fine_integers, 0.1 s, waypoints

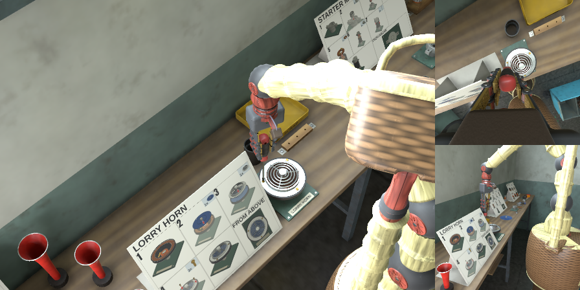R 521 162 253, -1 2 -100, 2 -100 -2, 30. Base. Camera -312 505 1552, 56 -14 -82, -34 -94 -7
52093,16176,25278,-31194,-328,91,3007,0,0,0

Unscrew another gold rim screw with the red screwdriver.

52189,16259,24778,-31169,-368,106,39,-6,-16,-1
